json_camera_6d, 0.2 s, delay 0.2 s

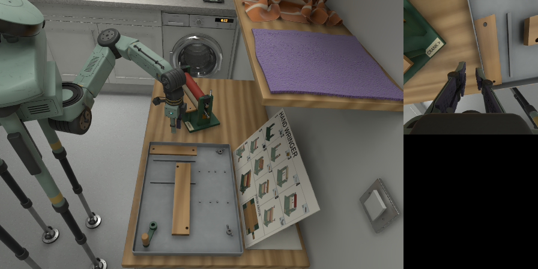R -114 -31 1139, -6 67 74, -24 71 -66, 20. Base. Camera 890, 7 -70 -71
{"arm": {"position": [-0.114, -0.031, 1.139], "rotation": [0.969, 0.219, -0.118, -0.241, 0.714, -0.657], "gripper": 0.020}, "base": [0.000, 0.000, 0.000]}

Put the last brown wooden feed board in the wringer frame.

{"arm": {"position": [-0.118, 0.026, 1.127], "rotation": [0.997, 0.040, 0.060, 0.015, 0.697, -0.717], "gripper": 0.020}, "base": [0.000, 0.000, 0.000]}
